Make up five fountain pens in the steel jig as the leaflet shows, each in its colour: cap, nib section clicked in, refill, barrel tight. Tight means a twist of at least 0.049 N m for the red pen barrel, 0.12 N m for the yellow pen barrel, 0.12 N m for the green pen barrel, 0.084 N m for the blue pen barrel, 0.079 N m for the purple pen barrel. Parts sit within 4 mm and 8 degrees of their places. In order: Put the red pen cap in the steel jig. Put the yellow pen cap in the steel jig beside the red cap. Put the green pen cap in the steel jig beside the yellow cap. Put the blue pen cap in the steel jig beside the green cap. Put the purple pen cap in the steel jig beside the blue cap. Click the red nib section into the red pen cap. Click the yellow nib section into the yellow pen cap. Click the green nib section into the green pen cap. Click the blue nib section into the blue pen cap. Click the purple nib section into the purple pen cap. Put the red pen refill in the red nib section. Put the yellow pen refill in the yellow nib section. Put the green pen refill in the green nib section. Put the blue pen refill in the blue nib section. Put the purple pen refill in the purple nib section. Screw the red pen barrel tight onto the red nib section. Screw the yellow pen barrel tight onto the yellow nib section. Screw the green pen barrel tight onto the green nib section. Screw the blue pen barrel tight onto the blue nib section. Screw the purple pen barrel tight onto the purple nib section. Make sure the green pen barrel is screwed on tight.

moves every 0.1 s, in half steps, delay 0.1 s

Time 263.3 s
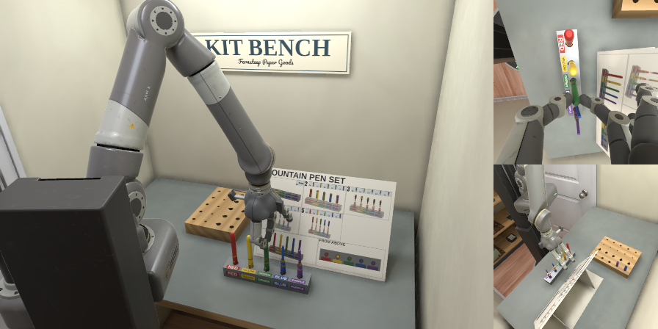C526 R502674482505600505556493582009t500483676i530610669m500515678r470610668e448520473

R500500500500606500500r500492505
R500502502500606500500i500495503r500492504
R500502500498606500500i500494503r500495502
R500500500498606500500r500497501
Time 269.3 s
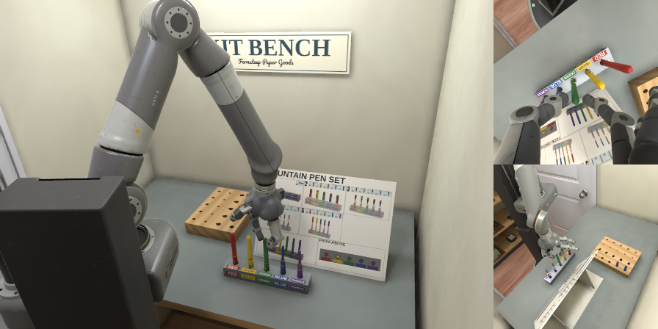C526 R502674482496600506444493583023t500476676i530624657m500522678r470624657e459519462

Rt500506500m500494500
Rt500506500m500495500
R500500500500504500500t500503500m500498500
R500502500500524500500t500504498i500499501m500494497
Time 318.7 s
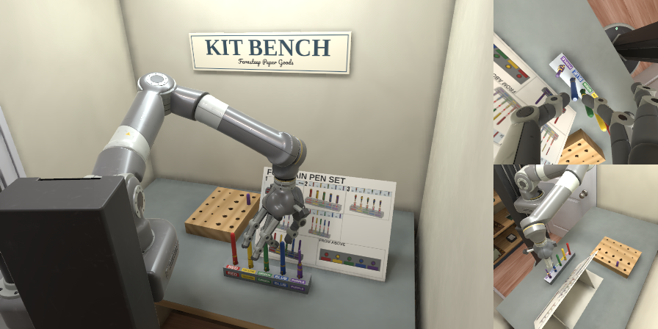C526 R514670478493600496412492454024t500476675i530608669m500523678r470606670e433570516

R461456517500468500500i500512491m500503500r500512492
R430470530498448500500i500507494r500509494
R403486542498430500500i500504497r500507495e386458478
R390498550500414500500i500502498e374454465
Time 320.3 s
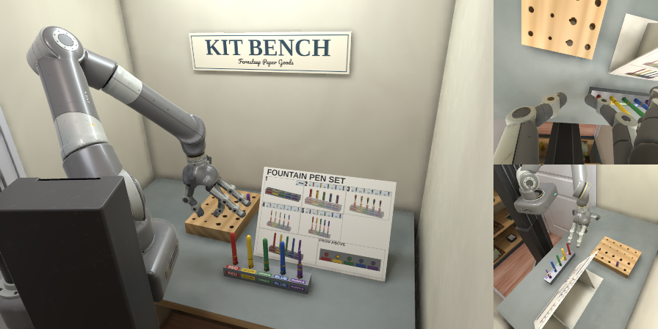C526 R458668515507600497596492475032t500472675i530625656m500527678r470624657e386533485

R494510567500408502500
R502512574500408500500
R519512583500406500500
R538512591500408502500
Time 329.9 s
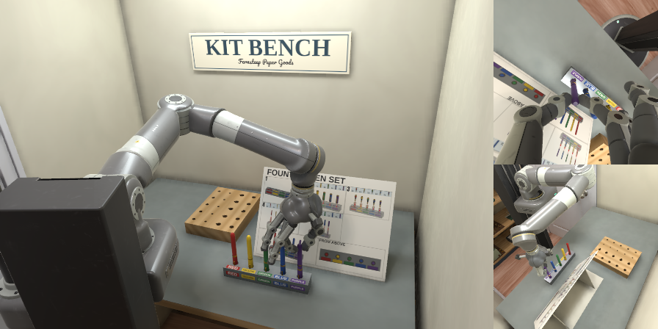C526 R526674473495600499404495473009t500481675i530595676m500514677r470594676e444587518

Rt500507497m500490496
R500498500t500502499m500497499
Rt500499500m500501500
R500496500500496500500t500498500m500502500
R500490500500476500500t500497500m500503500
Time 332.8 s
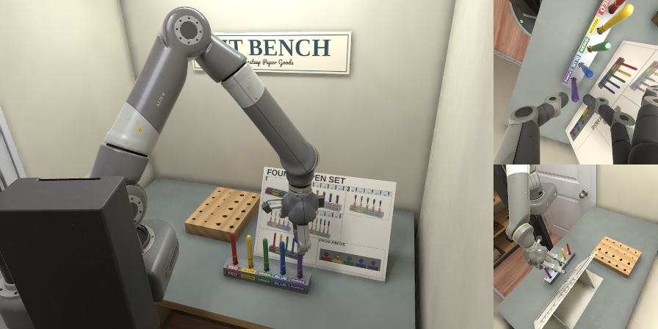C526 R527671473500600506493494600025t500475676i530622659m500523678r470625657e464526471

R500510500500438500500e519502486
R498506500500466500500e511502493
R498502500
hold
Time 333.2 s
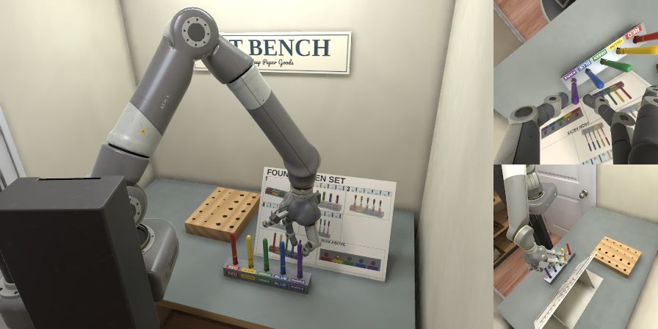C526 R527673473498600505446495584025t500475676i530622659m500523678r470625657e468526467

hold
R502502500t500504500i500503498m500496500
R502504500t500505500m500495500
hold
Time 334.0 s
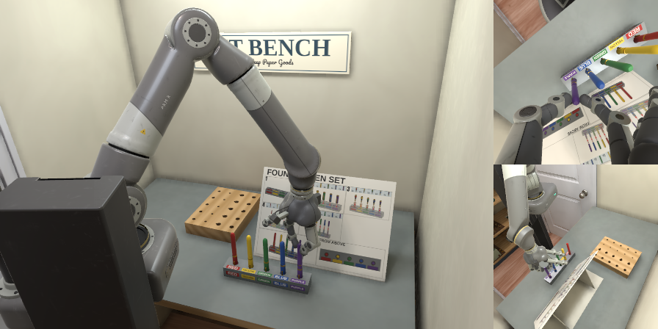C526 R527674473498600505447495585012t500481676i530625657m500517678r470625657e469526467

R500502500500550500500t500503498i500498502m500494497r500498501
R498502500500578500500t500507497i500493506m500489495r500495505
R498502500500598500500t500509496i500493506m500486494r500493506
R500500500500606500500i500492506r500492506e470516547
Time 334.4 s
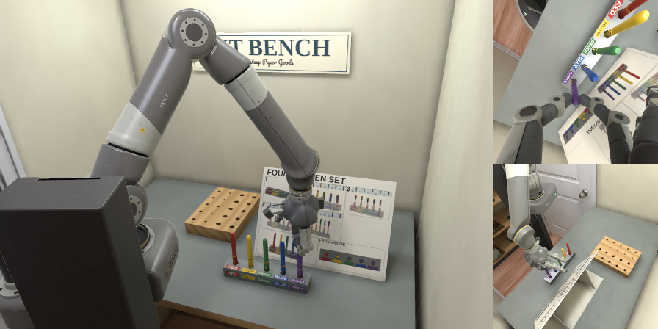C526 R527674473500600506490494599010t500482675i530621660m500515677r470622660e467527470

R500500500500606500500i500492506r500492506
R498500502500606500500i500492506r500492506
R500500500500606500500i500492505r500492505e465528559
R500500500500606500500i500492505r500492505
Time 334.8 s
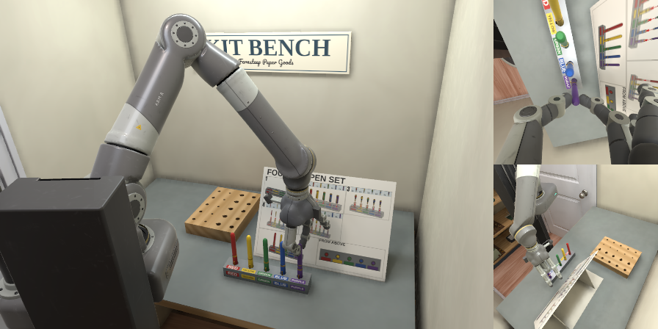C526 R527674473504600504567494574009t500482675i530611668m500515677r470612667e460531480

R498500502500606500500i500492505r500492505
R500500500500606500500i500492505r500492505
R500500500500608500500i500492504r500492504
R500500502500608500500e465560561
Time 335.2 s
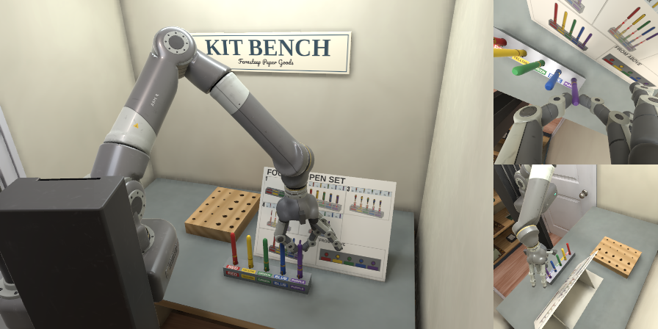C526 R527674473505600500600495501009t500482675i530601674m500515677r470602673e453539493

R500500500498606500500
R500500500498606500500i500497501r500496501
R500500498500606500500
R500500500500606500500
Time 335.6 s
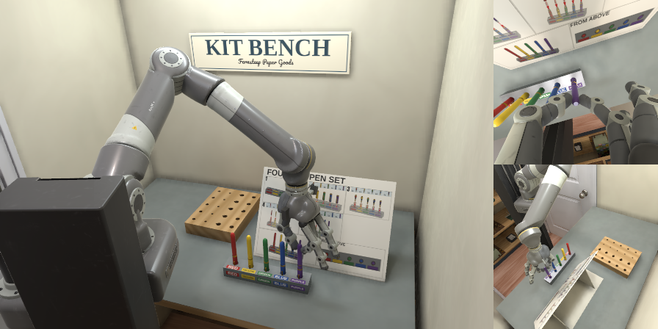C526 R527674473503600495568494427009t500482675i530596676m500515677r470595676e446553506

R500500500500606500500e489564533
R500502500500606500500
R500502500500606500500
R502500498500606500500
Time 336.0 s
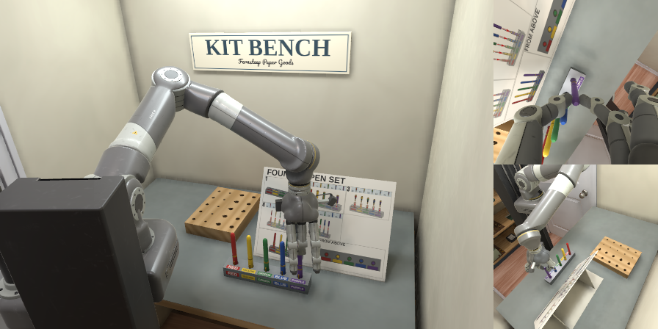C526 R526674473499600494493494400009t500482675i530595676m500515677r470594676e444566513

R502500498500606500500
R500502500500606500500
R500502500500604500500e501556514
R500500500500586500500
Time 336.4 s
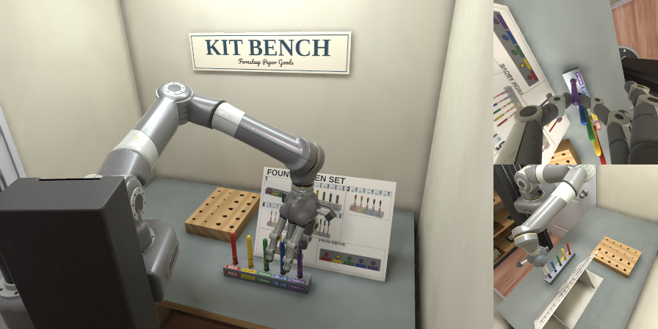C526 R526674473495600497422494437009t500482675i530595676m500515677r470594676e444578516

R500500500500562500500
R500500498500534500500
hold
hold
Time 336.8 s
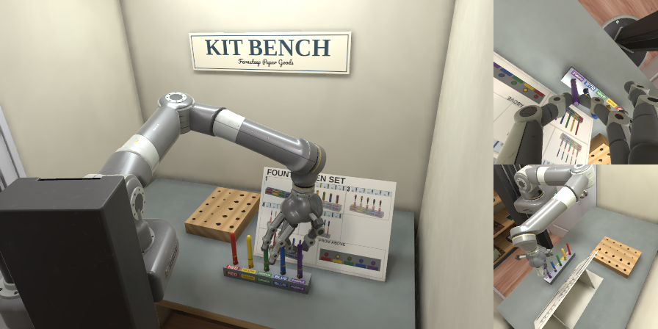C526 R526674473494600499404494473009t500482675i530595676m500515677r470594676e444585518

hold
Rt500504499m500493498
R500498500t500499500m500499500
Rt500498500m500501500
R500496500500496500500t500497500m500503500
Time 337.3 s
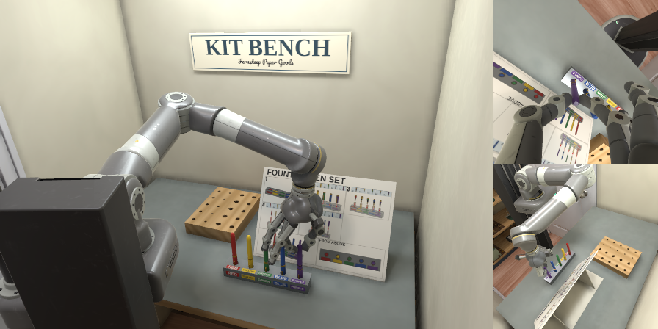C526 R527674473494600499404494472011t500481675i530595676m500516678r470594676e444585518

R500490500500476500500t500497500m500504500
R498486500500450500500t500496500i500509496m500505500r500509496
R498488500500422500500t500496500i500517491m500505500r500519490
R500492500500402500500i500517490e495450488
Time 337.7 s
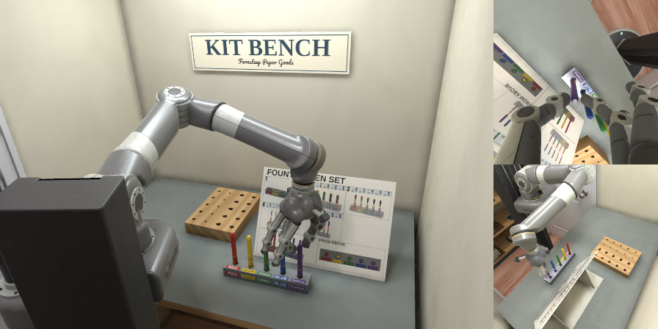C526 R526672473495600498411494454018t500478675i530597675m500519678r470596675e444581517

R500496500500394500500i500516489r500516490e495448486
R498498500500394500500i500514490r500513491
R500498500500394500500t500499500i500510492r500510492
R500500500500394500500i500506495r500506495e500444478
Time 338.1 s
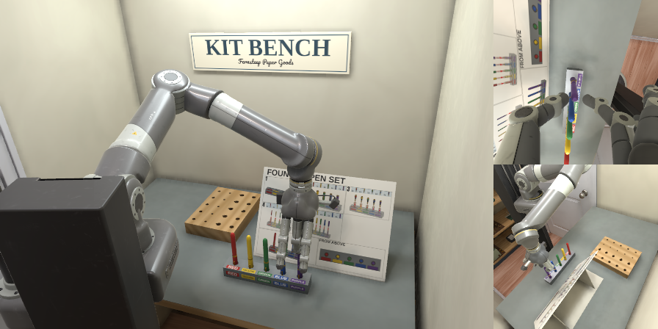C526 R526671473498600495480495402024t500475675i530620661m500523678r470620661e443568514

R500500500500394500500
R500498500500394500500
R498498500500394500500e507440465
R498500500500394500500
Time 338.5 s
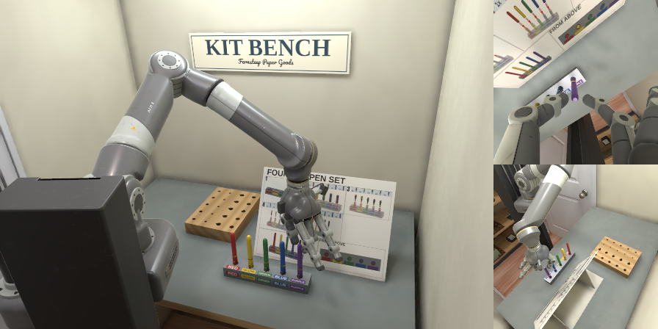C526 R527671473502600495559495419025t500475675i530625657m500523678r470624657e445555507

R498500500500394500500
R500498500500394500500
R500498500500394500500e526446448
R500500500500394500500
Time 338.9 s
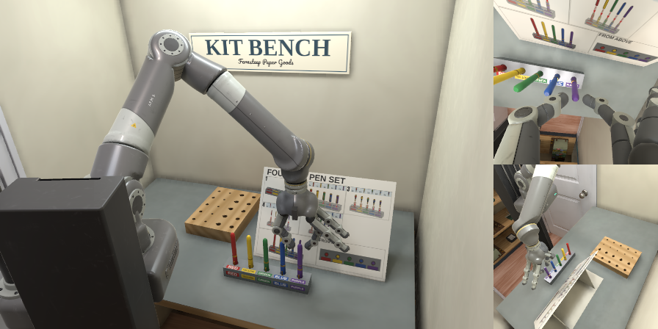C526 R527671473505600499599495489025t500475675i530625657m500523678r470624657e449541497

R500500500500394500500
R500498498500394500500e531460441
R500498498500394500500
R500500500500394500500
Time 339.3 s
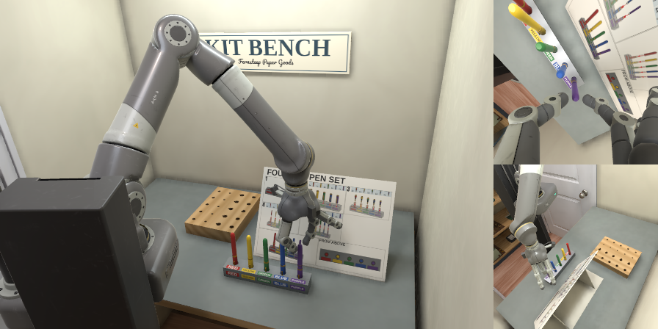C526 R526671473505600503576495565025t500475675i530625657m500523678r470624657e456531484

R500500500500394500500e532480449
R500500500500394500500
R500504500500394500500
R500506500500398502500e531496463
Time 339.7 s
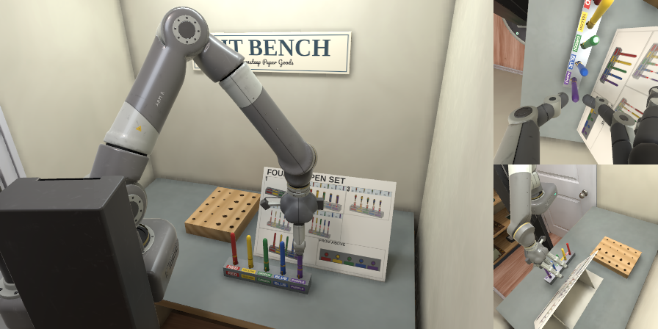C526 R526672473501600505503495600025t500475675i530625657m500523678r470624657e463526472

R500510498500416502500
R500510500502438500500
R500504502502466500500
R500500500
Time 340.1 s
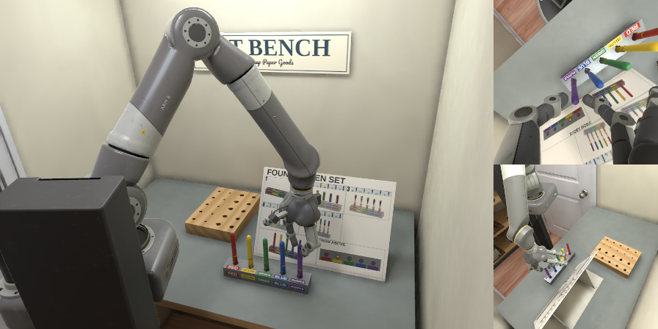C526 R526674473498600505447494585025t500475675i530625657m500523678r470624657e469525465

hold
hold
R500502500t500503500m500496500
R500504500t500504500
Rm500496500
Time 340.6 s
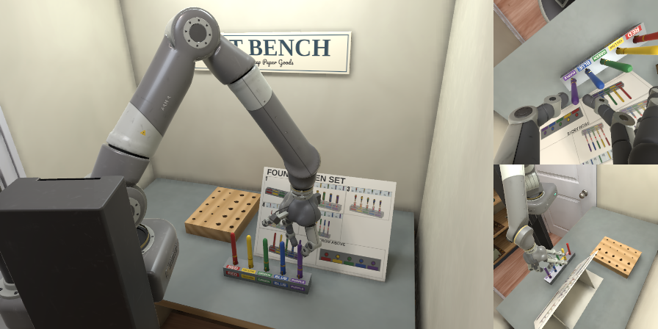C526 R526674473498600505446494584024t500475675i530625657m500522678r470624657e469525465

Rt500504500m500496500
R500500500t500504500m500496500
R500500500500504500500m500496500
R500502500500524500500t500504500m500496500
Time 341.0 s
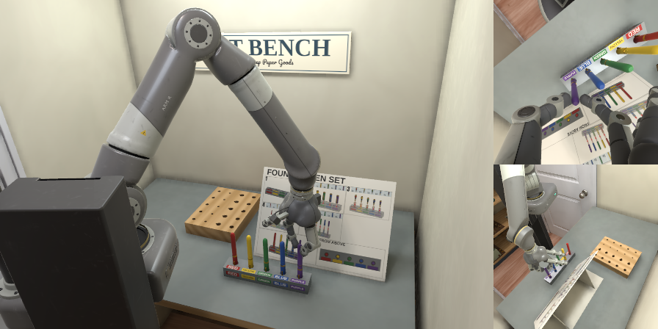C526 R527674473498600505447494584014t500480675i530625657m500517678r470624657e470526465

R500502500498550500500t500501500m500498499
R500502500498578500500t500504499i500496503m500493497r500498502e479508536
R498502500500598500500t500507497i500493506m500487494r500494505
R498500500500606500500t500508497i500493506m500486495r500491508
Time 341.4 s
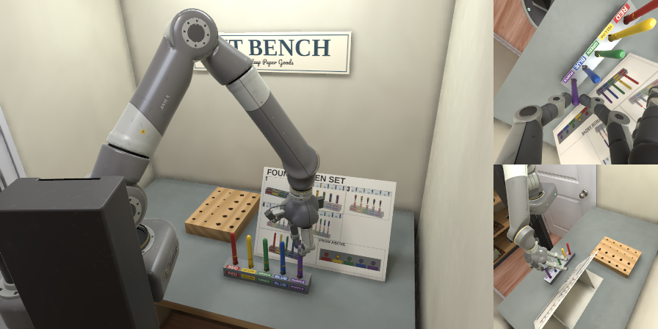C526 R527674473499600505481495598011t500481676i530623658m500515678r470624658e467527469

R500500500500606500500t500509497i500492506r500492507e468516551
R500500500500606500500i500492506r500492506
R500500502500606500500i500492506r500493505
R500500500500606500500i500492505m500487495r500495503e463532561
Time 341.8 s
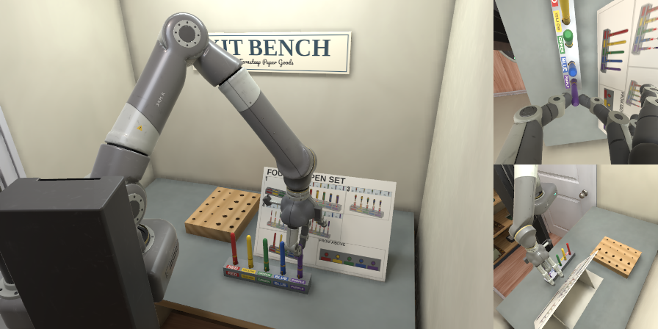C526 R527674473503600504559494581009t500482675i530614666m500514677r470614666e461530480

R500500500498606500500i500492505
R500500502498606500500i500493504r500502499
R500500500500606498500i500493504
R500500498500606498500
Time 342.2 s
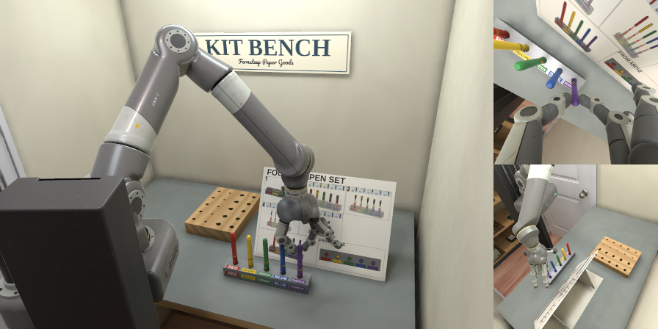C526 R527674473505600501597495522009t500482676i530605671m500514677r470604673e453539493

R498500500500606500500e473560555
R500502502500606500500i500497501r500501499
R500502500500608500500
R500500498500606500500i500497501
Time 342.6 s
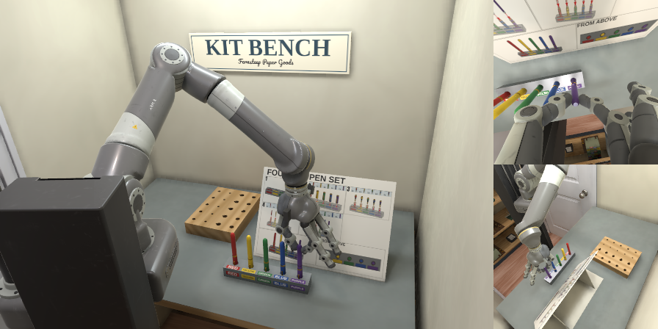C526 R527674473504600496576494435009t500482675i530599675m500514677r470606671e447551505

R500500500500606500500i500497501e489564533
R500502500500608500500
R500502500500606500500
R500500500502606500500
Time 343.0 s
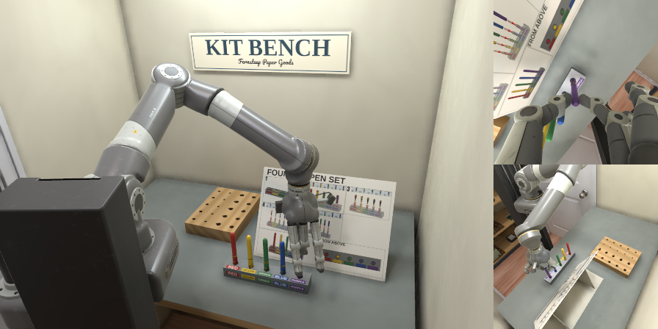C526 R527675473500600494503494400009t500482675i530595676m500514678r470603674e444565512

R500500500502606500500e502556518
R500502500500606500500
R500502500500602500500
R500500498500586500500
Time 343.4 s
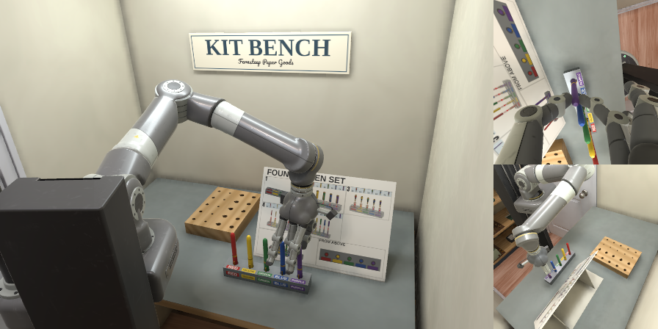C526 R526675473496600496429495430009t500482675i530595676m500514678r470603674e444577516

R500500498500564500500
R500500500500534500500
R500500500
hold
